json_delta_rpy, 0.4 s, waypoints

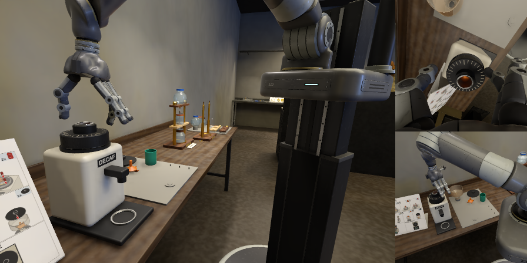R 658 -291 299, 7 -9 -99, -84 53 -10, 110, tips 0 -67 176, 30 113 167, 0 66 179, -30 117 163. Base. Camera 712 381 388, -54 -81 -21, -84 55 3

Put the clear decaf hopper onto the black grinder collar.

{"arm": {"position": {"x": -22.7, "y": -84.0, "z": -33.8}, "rotation": {"roll": -14.9, "pitch": 1.2, "yaw": 28.4}, "grip": 1.00, "thumb": {"thumb_x": 0.0, "thumb_y": -22.1, "thumb_z": -0.9}, "index": {"index_x": 0.0, "index_y": 11.4, "index_z": -9.6}, "middle": {"middle_x": 0.0, "middle_y": 21.0, "middle_z": -1.0}, "ring": {"ring_x": 0.0, "ring_y": 6.4, "ring_z": -5.4}}, "base": {"forward": 0.1, "left": 0.0, "turn_left": 0.0}}
